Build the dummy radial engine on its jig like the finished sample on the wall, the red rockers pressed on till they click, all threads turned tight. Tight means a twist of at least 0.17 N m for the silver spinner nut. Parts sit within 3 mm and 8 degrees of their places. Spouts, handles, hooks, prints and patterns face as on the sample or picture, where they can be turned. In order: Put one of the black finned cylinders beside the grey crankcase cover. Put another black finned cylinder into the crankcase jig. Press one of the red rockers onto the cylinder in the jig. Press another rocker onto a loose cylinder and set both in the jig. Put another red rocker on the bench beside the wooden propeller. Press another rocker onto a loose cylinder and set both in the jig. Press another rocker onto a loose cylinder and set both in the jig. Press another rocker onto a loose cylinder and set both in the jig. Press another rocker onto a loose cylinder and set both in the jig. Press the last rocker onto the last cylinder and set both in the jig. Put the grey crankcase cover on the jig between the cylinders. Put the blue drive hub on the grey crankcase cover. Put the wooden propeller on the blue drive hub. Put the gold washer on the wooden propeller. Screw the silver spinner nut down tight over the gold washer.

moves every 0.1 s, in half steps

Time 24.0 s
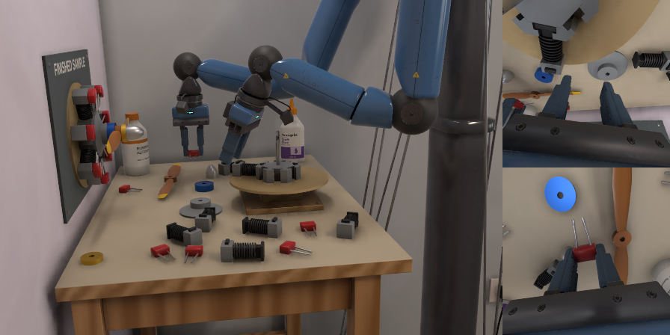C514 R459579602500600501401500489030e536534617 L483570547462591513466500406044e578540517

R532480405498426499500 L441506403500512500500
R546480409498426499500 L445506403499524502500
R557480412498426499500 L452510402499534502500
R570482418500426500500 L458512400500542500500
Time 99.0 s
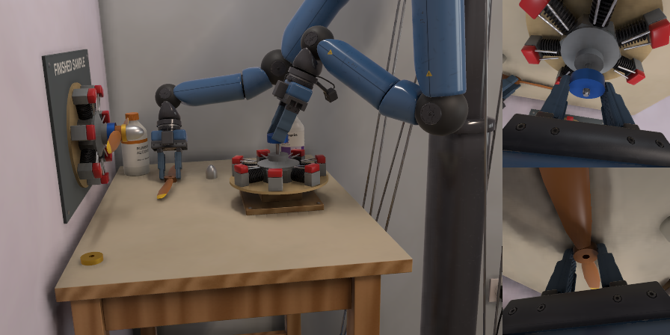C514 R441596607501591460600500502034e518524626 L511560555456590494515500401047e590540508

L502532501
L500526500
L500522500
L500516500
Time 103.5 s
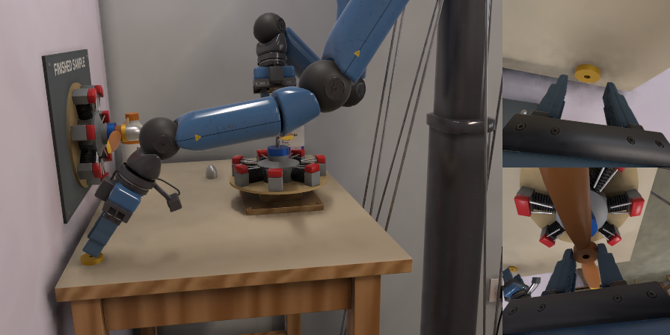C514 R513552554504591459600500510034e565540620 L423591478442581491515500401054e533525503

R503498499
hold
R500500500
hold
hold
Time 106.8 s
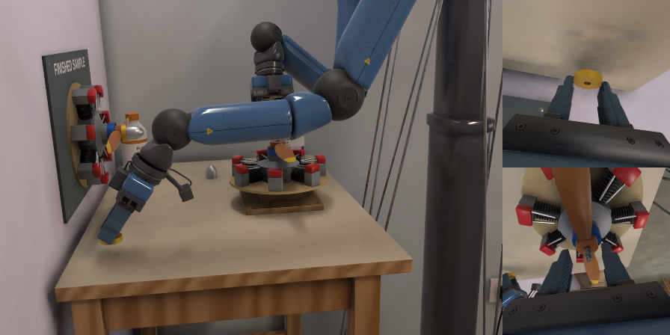C514 R512556557505592460599500514045e567540621 L431587485442581492513500401037e540530507

R480470511 L575452571500510500500
R451484502 L579456578500510500500
R416498493 L580460580502510501500
R393508493 L578462579502512501500
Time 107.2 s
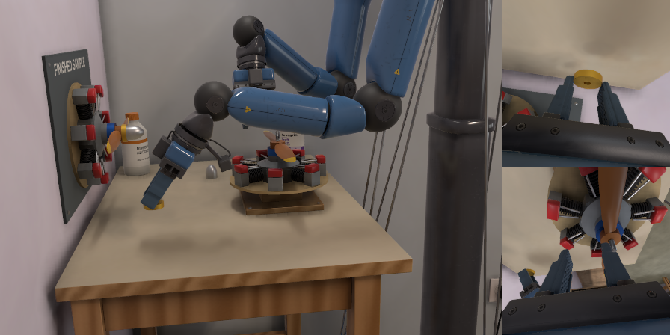C514 R499554557506591460599500514045e558539616 L448577502441581497506500400037e559538513

R386514499 L579462578500512500500
R393518509504494502500 L582462577500512500500
R405522521508486501500 L585460578500512500500
R421526534512476503500 L586460576501512498500
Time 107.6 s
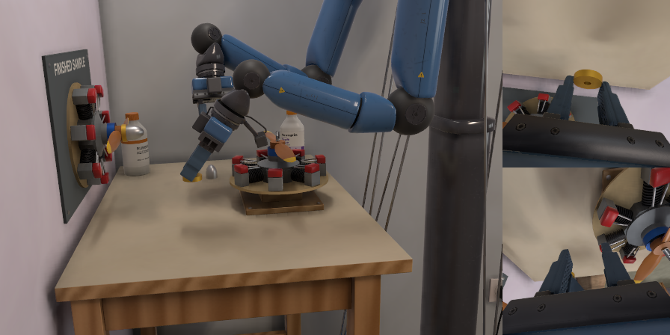C514 R476558560509593464598499522045e541535610 L467568519441581501497500400037e577540516

R433528546515466507500 L587460575501512498500
R443532558516460507500 L585462574500512500500
R456538568518460508500 L586462572502512501500
R469542578517460510500 L588462573502512501500
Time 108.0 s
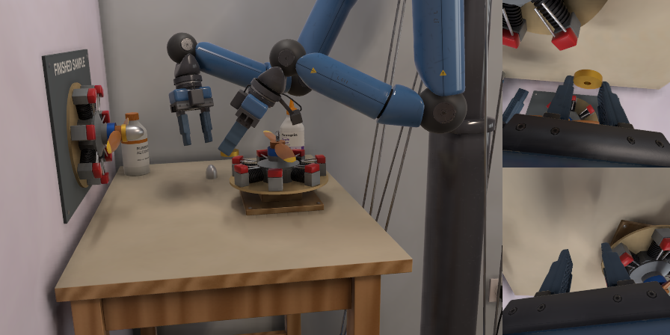C514 R464566573512597479587500549045e531530610 L486559534441581506489500401037e592540514

R481544590517458512500 L590460572501512498500
R494546600516458514500 L589460569501510498500
R507550611516458514500 L589462569500510500500
R515550612515460516500 L579470562500508500500
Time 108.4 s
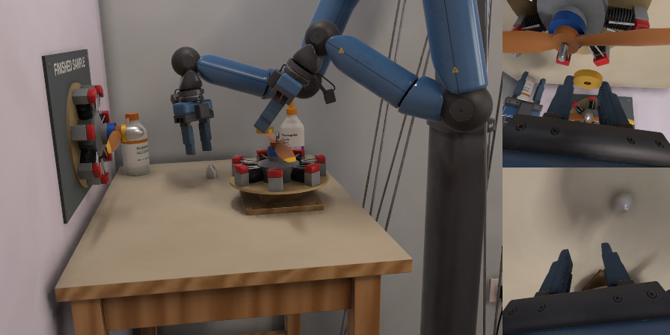C514 R464576596507600493567500574045e535533615 L505551549442581510482499402037e600538506

R522550611513464515500 L555486549
R522546591508472510500 L529500533
R516536556506482507500 L507510519
R508522526503490503500 L497510507
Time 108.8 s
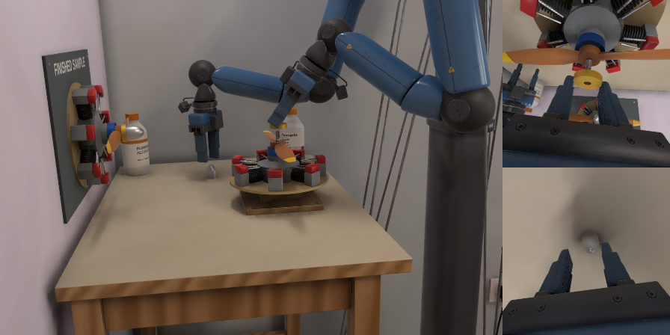C514 R468585613501600500552500585045e546537621 L511551555442581511481500402037e599537501

R503510508 L497504503
R500502500
L500500500
hold
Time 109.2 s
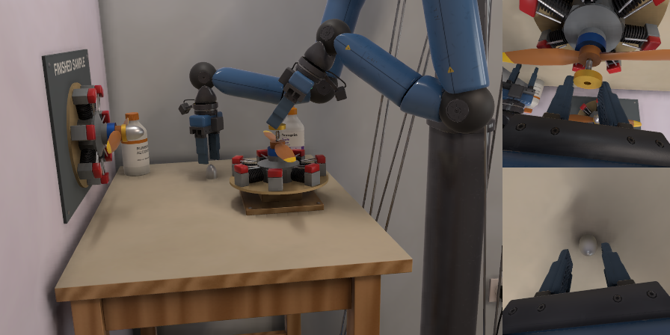C514 R468586613501600500551500586045e546537621 L510551555442581511481500402037e599538501

hold
R504504502501500503500
R506512501 L500502500500502500500
R504524500 L500508500
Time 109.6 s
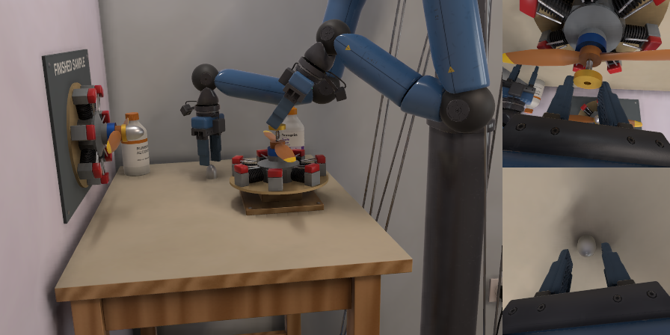C514 R469588613500600500551500586045e548538621 L510552555442581512480500402037e599537501

R503534499500502500500 L502514501
R502536501 L502516501
R500536500499500502460 L500518500
R500526500499500502460 L500520500
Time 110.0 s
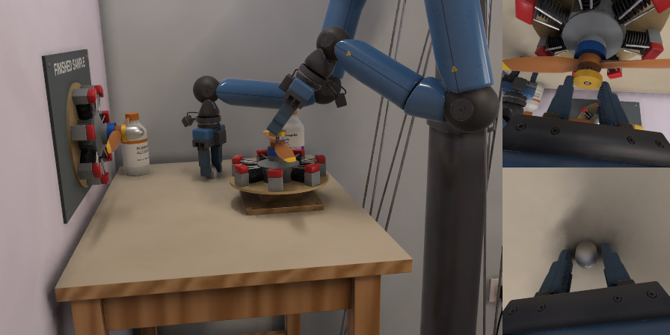C514 R469596613499600500552500585045e549538621 L510556555442581512480500402037e601537500

R500516500500500500460 L500520500
R500508500500500500461 L500514500
R502504501 L500510500500500500512
hold
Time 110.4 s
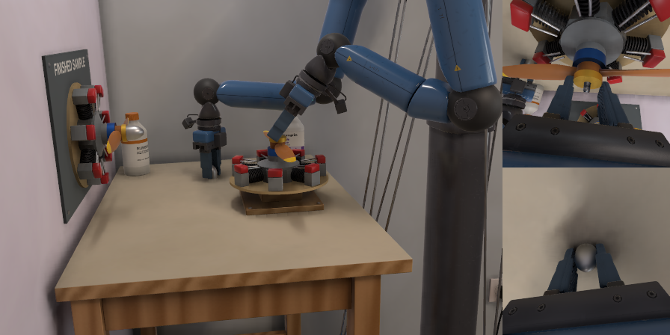C514 R469597613499600500552500585030e549538621 L510559555442581512480500402037e602537499

hold
hold
hold
hold
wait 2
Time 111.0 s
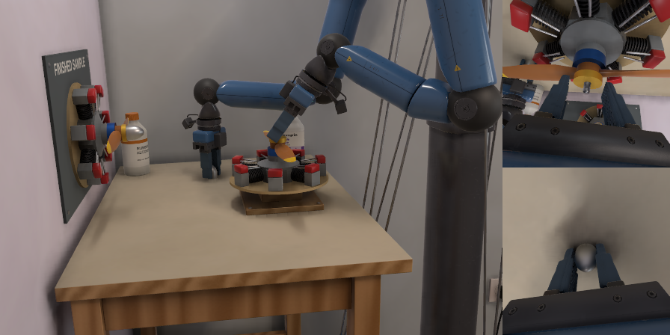C514 R469597613499600500552500585030e549538621 L510559555442581512480500402049e602537499

R499492493 L513496495500500496500
R497476483 L532494488499500488500
R490444458 L564502474494500473500
R484416433500498500500 L594514457491500461500
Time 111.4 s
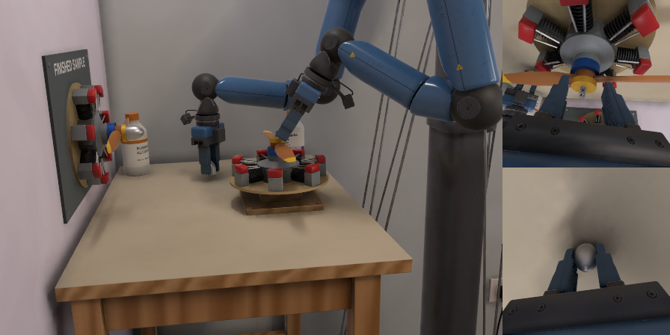C514 R468591609499600500552500585030e547538620 L518559553451587510480500402049e603536497

R480412412501492498500 L603536443489500451500
R479424401501484498500 L598558434490500445500
R477436400500468500500 L583564434491500448500
R477446402498452499500 L566556442491500456500
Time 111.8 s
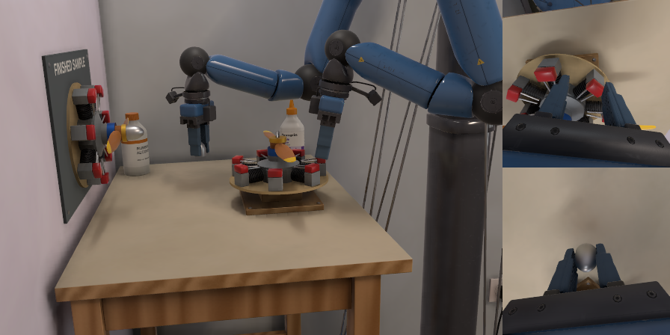C514 R463574588499600501540499592030e537534613 L539569539486599503480501402049e612533498

R477448402498442499500 L541540464494500471500
R477448400498438499500 L518524484496500485500
R477448400500438500500 L507512494
R479450401500442500500
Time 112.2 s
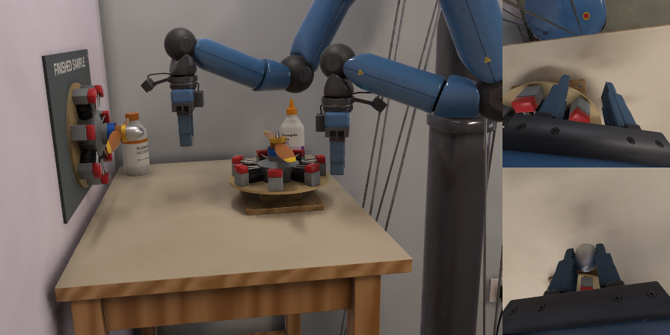C514 R458563566500600500495500600030e527526601 L544575534500600500480500402049e615533501

R481454410498452499500
R484460425498464499500
R489472451499478502500
R494486475
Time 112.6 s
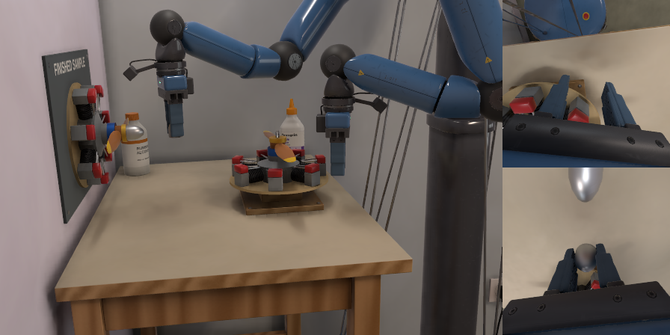C514 R455554550500600500467500594030e519518591 L544575534500600500480500402049e615533501

R497494492
R500498500498500499500
hold
hold
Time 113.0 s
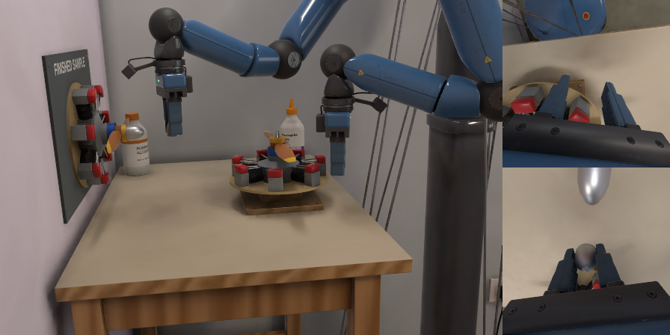C514 R454553549500600499466500594030e519517591 L544575534500600500480500402049e615533501

B499500500
B492500500
B481500500
B468500500
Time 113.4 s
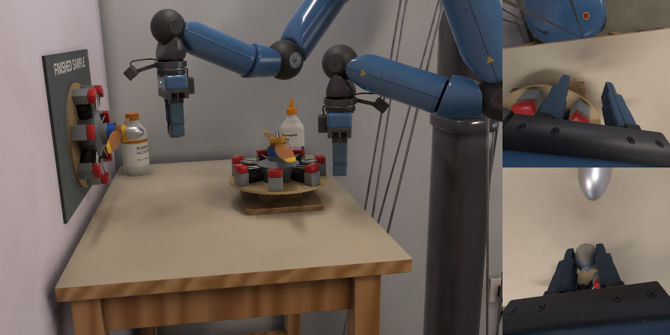C514 R457554549501600500466501594030e523517591 L547576534501600500480500402049e619533501

R513492501 B456500500
B447500501
B441500501
B439500501
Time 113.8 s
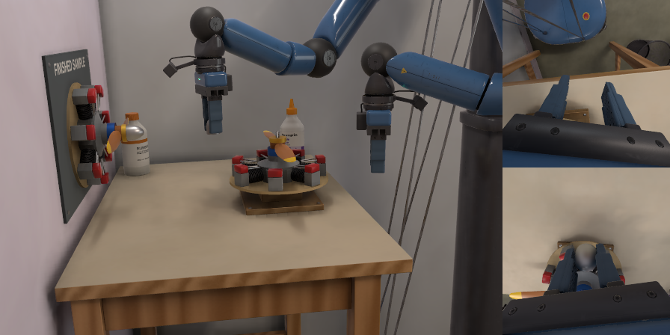C514 R480553551500600499466500594030e545517593 L570575537500600500480500402049e641533503

B440500500
B445500500
B451500500
B460500501
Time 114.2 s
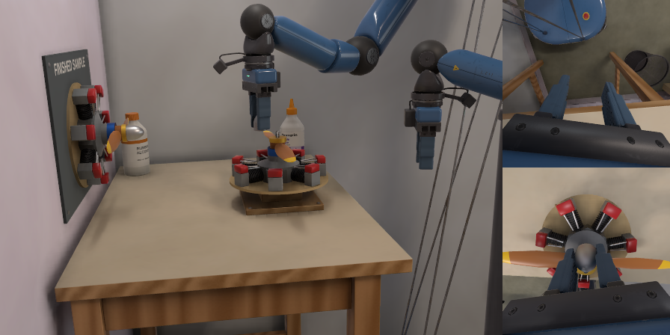C514 R506553554499600499466500594030e570517596 L596575539500600500480500402049e666533506

B472500501
B485500500
hold
hold
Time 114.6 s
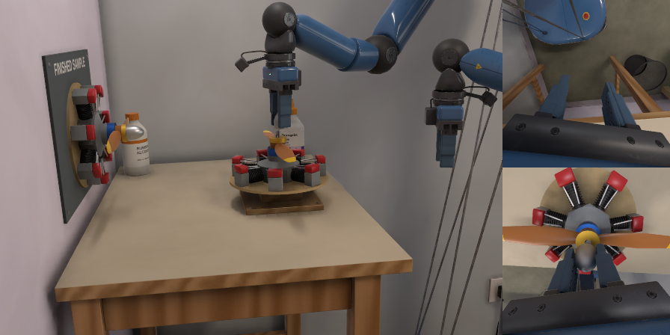C514 R515553555499600499466500594030e578517597 L605575540499600500480500402049e674533507

hold
hold
hold
hold
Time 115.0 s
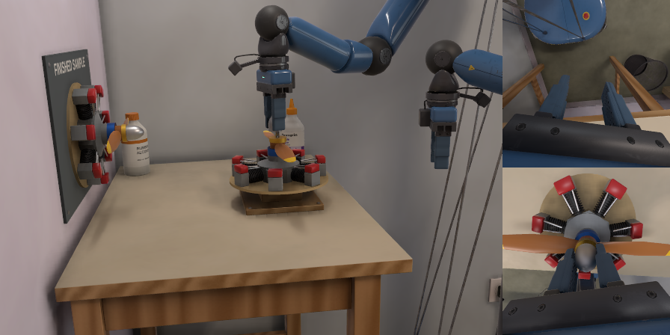C514 R512554554500600500466501594030e577517597 L602576540500600500480500402049e674533507

hold
hold
hold
hold
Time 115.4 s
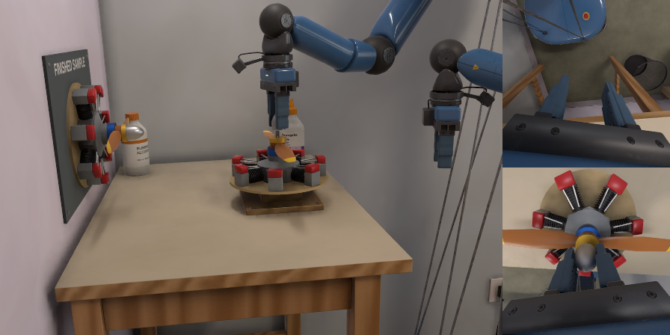C514 R514553554500600499466500594030e578517597 L603575540500600500480500402049e674533507

hold
hold
R499494502
R497494503
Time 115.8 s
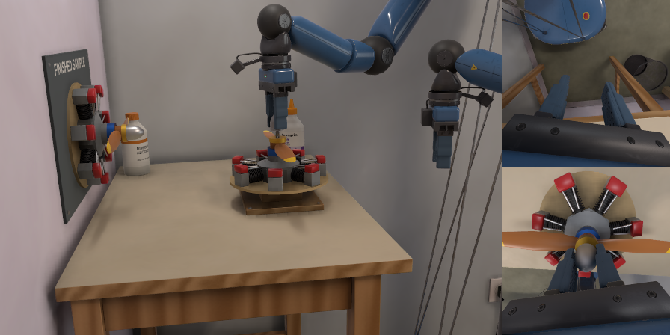C514 R513553555500600499466500594030e577517597 L603575540500600500480500402049e674533507

R497498503500502500500
hold
hold
hold
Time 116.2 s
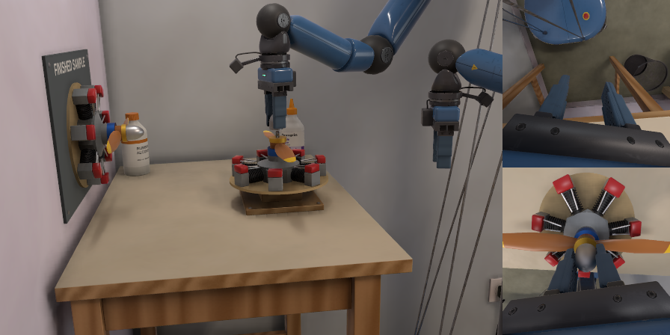C514 R512553555500600499466500594030e577517597 L603575540500600500480500402049e674533507

hold
R503498499
R504500500
R504500500500498500500
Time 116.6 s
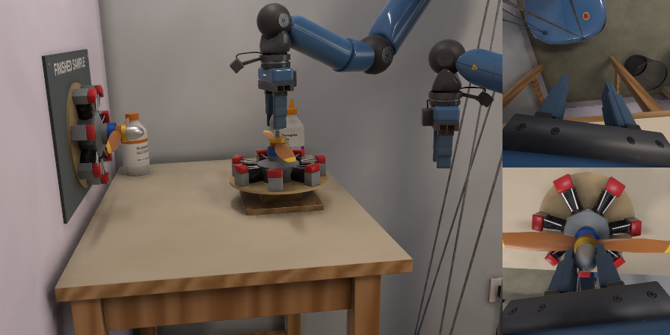C514 R512553555500600499466500594030e577517597 L603575540500600500480500402049e674533507

hold
hold
hold
R502502501500502500500
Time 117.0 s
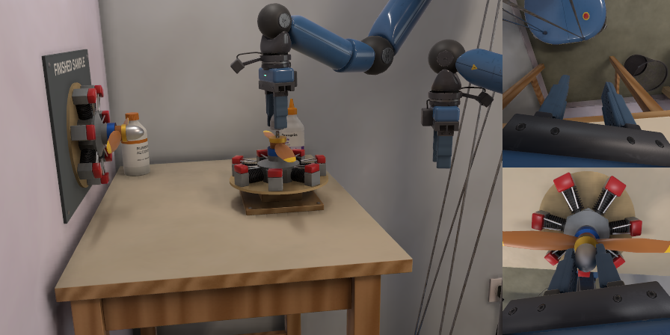C514 R513553555500600499466500594030e577517597 L603575540500600500480500402049e674533507

R502506501
R500512500
R500512500
R500510500
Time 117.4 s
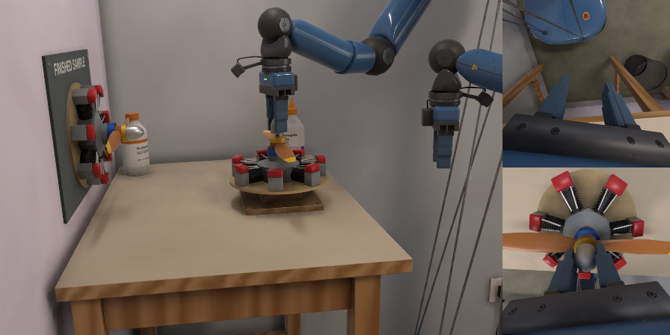C514 R513556555500600500466500594030e578518597 L603575540500600500480500402049e674533507

R500508500
R500506500
R500504500
hold
hold
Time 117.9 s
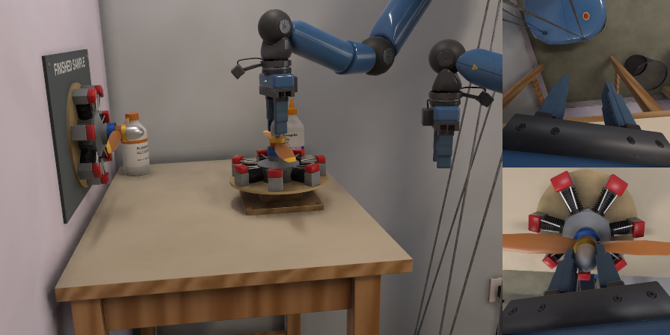C514 R513556555500600500467500594030e578518597 L603575540500600500480500402049e674533507

R500504500499550502500
R500504500499600502500
R500504500500616500500
R502504501500618500500
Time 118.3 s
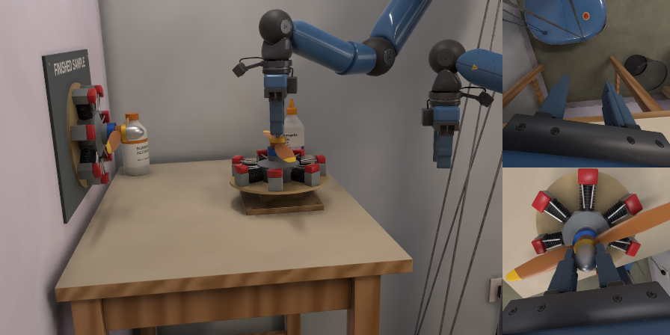C514 R513556555499600500524501597030e578518597 L603575540500600500480500402049e674533507

R502504501500618500500
R502504501498618499500
R500504500498620499500
R500504500498620499500
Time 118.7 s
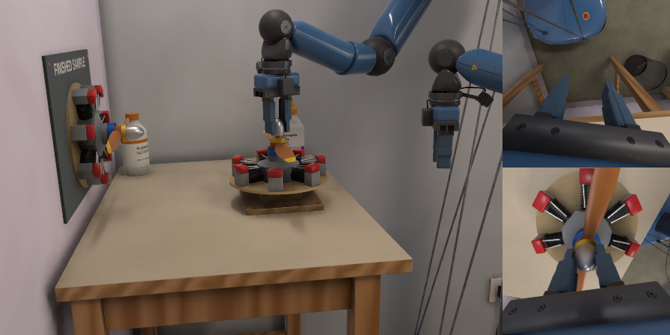C514 R513556555499600501591501542030e578518597 L603575540500600500480500402049e674533507

R500504500498620499500
R500504500500620500500
R500504500500620500500
R500504500499618502500
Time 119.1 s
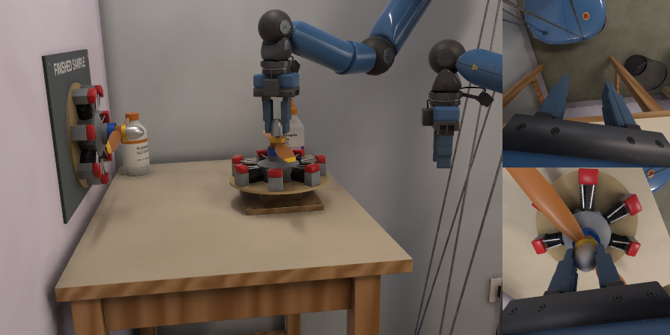C514 R513556555500600501589501455030e578517597 L603575540500600500480500402049e674533507

R500504500499618502500
R500504500500620500500
R500504500500620500500
R500504500500620500500
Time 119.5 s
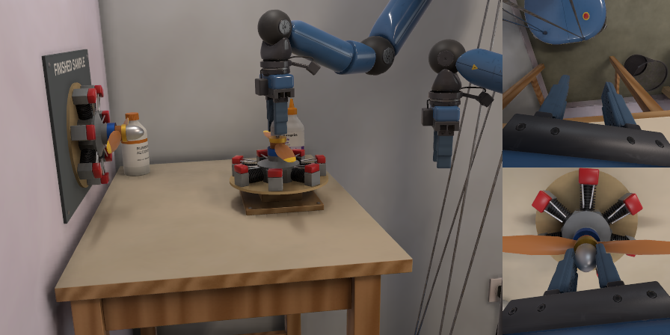C514 R513557555500600501521501402030e578517597 L603575540500600500480500402049e674533507

R500504500500620500500
R500504500500618500500
R500504500499618502500
R500504500499620502500
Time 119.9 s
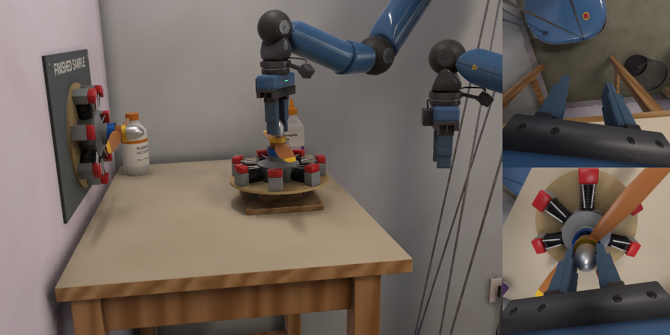C514 R513557555500600500437500423030e578518597 L603575540500600500480500402049e674533507

R500504500498620499500
R500504500498620499500
R500504500500620500500
R500504500500620500500
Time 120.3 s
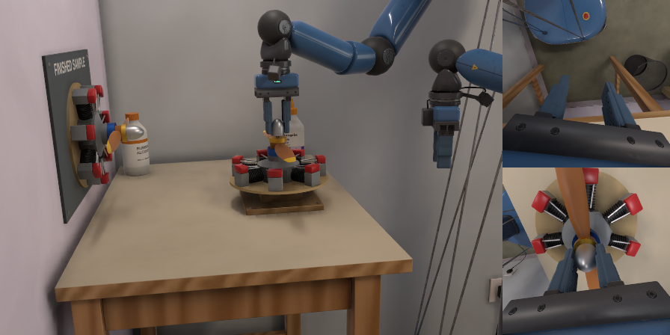C514 R513557555500600500400500491030e578518597 L603575540500600500480500402049e674533507

R500504500500618500500
R500504500500610500512
R500504500500570500500
hold
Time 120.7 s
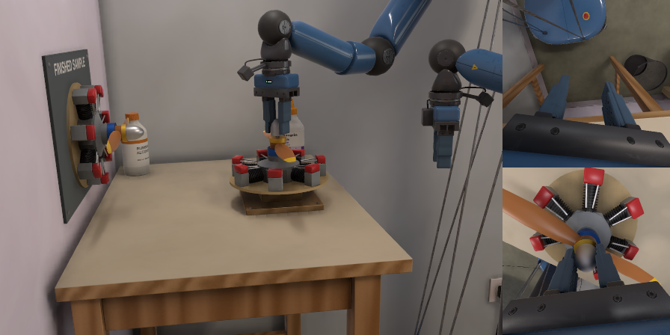C514 R513557555500600500427500568030e578518597 L603575540500600500480500402049e674533507

hold
hold
hold
hold
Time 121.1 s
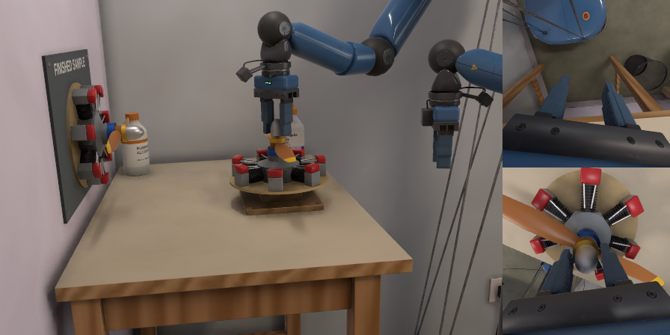C514 R513557555500600500428500570042e578518597 L603575540500600500480500402049e674533507

hold
R502498501500452500500
R500500500500402500500
R500500500500384500500
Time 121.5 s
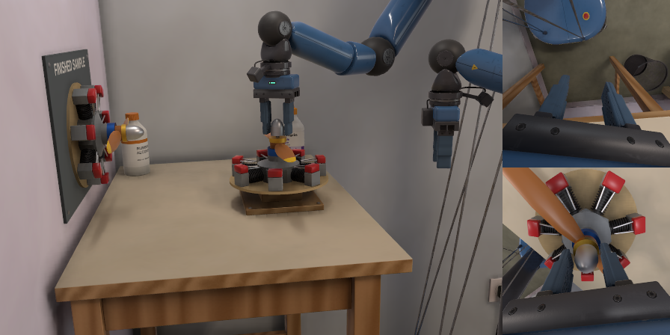C514 R513557555500600500408500540042e578518597 L603575540500600500480500402049e674533507

R500500500500382500500
R500500500500382500500
R500500500500382500500
R502498501500382500500
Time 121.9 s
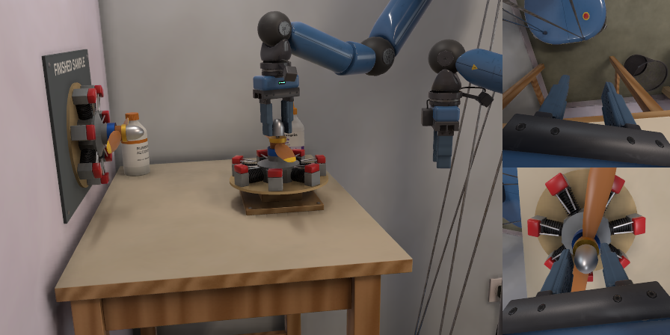C514 R513557555500600500418500443042e578518597 L603575540500600500480500402049e674533507

R502500501500382500500
R500500500500382500500
R500500500500382500500
R500500500500382500500
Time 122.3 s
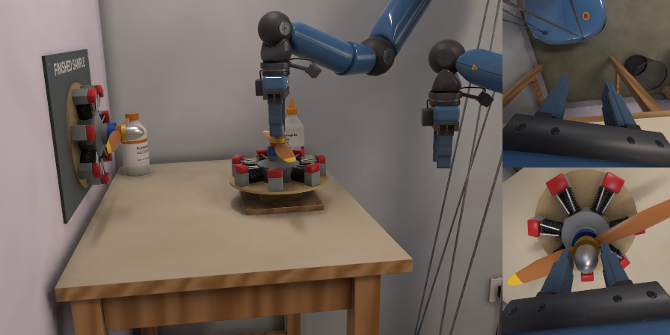C514 R513557555500600500493500400042e578518597 L603575540500600500480500402049e674533507

R500500500500382500500
R500498500499382502500
R502498501499382502500
R502500501502382501500
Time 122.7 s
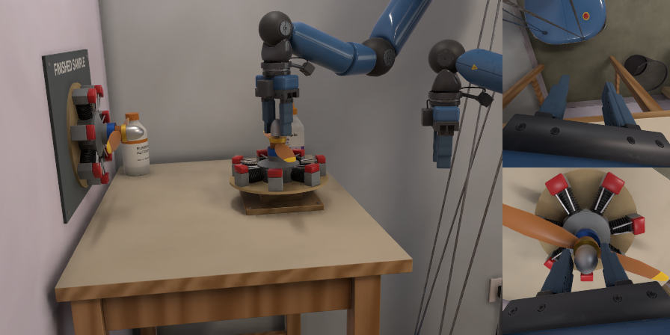C514 R513557555500600500574500432042e578518597 L603575540500600500480500402049e674533507

R500500500502382501500
R500500500500382500500
R500500500500382500500
R500500500500382500500
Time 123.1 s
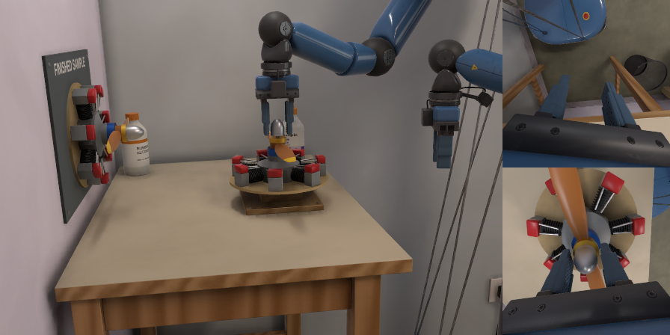C514 R513557555500600500600500504042e578518597 L603575540500600500480500402049e674533507

R500498500502382501500
R500498500502382501500
R500500500500382500500
R500500500500382500500
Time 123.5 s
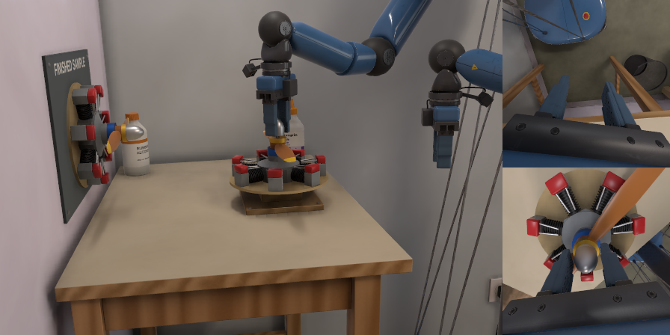C514 R513557555500600500549500587042e578518597 L603575540500600500480500402049e674533507

R500500500500382500500
R500500500500382500500
R500500500500390500460
R500500500500432500460
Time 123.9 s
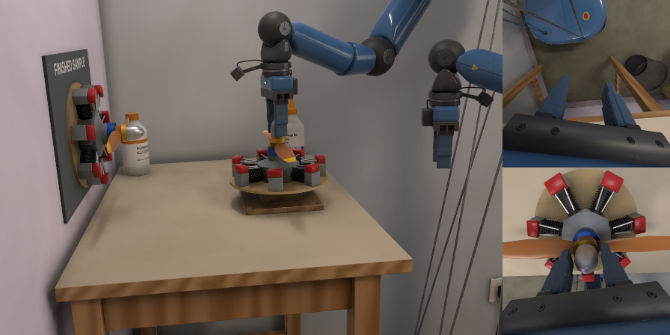C514 R513557555500600500469500595042e578518597 L603575540500600500480500402049e674533507

R500498500500476500460
hold
R502500501
R502500501500500500469
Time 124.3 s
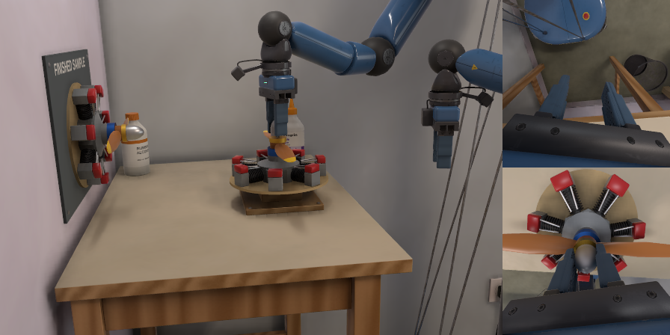C514 R513557555500600500465500594030e578518597 L603575540500600500480500402049e674533507

hold
hold
R502500501500550500500
R502500501500600500500
R502500501500618500500
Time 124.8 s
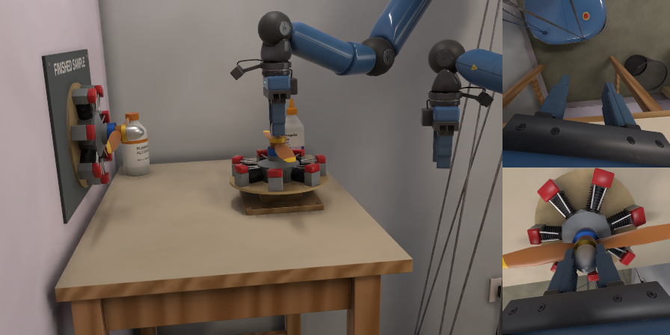C514 R513557555500600500502500600030e578518597 L603575540500600500480500402049e674533507

R502500501500618500500
R502500501500618500500
R502500501500618500500
R502500501500618500500
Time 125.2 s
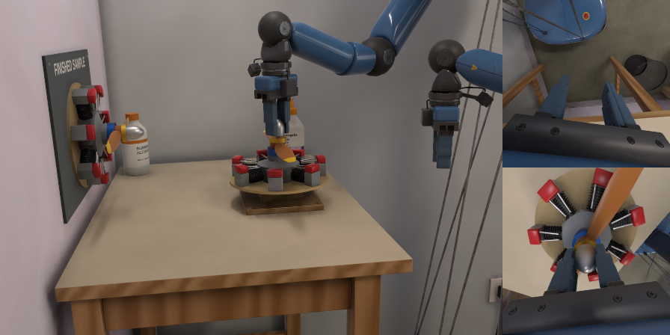C514 R513557555500600500579500561030e578518597 L603575540500600500480500402049e674533507

R502500501500618500500
R500500500500618500500
R500500500500618500500
R500500500500618500500
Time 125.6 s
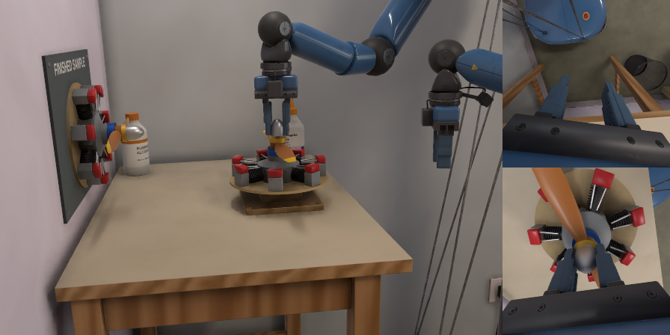C514 R513557555500600500599500487030e578518597 L603575540500600500480500402049e674533507

R500500500500618500500
R500500500500618500500
R500500500500618500500
R500500500500618500500
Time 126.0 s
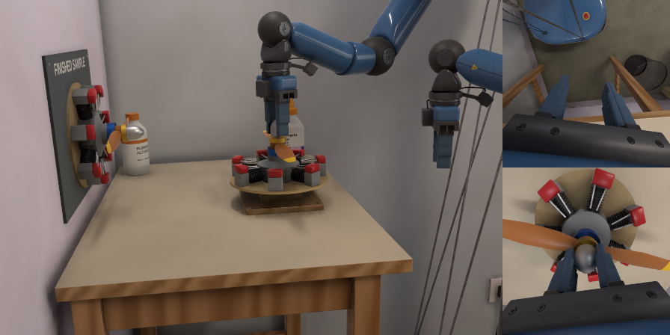C514 R513557555500600500542500409030e578518597 L603575540500600500480500402049e674533507

R500500500500618500500
R500500500500618500500
R500500500500620500500
R500500500500618500500
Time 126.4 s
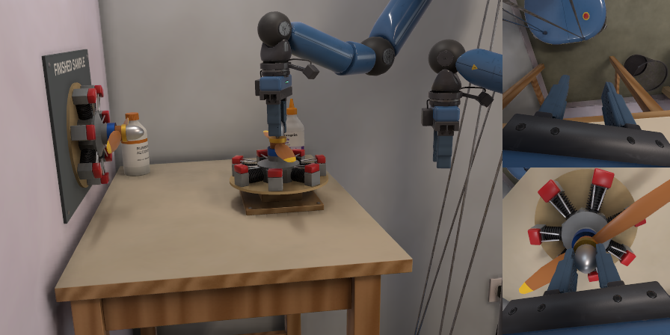C514 R513557555500600500455500411030e578518597 L603575540500600500480500402049e674533507

R500500500500618500500
R500500500500618500500
R500500500500618500500
R500500500500618500500
